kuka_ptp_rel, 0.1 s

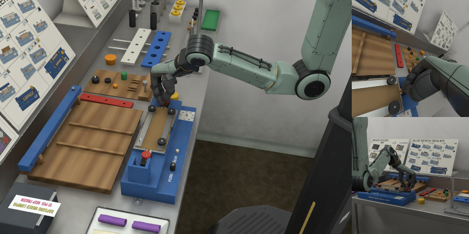R joints -54 -6 118 -29 -88 48, 395 289 91, 0 1 -100, 100 1 0, 0, tips 32 46 145, 30 61 148, 6 70 149, -14 52 67. Torso joints 798. Base. Camera -379 912 855, 57 -50 -65, -63 -77 4

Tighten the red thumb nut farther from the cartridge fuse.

PTP_REL {A1 -0.02, A2 0.07, A3 -0.10, A4 -0.01, A5 -0.01, A6 0.01}
SET_thumb({thumb_x -4.6, thumb_y -0.3, thumb_z 0.7})
SET_middle({middle_x 0.0, middle_y 0.8, middle_z 1.3})
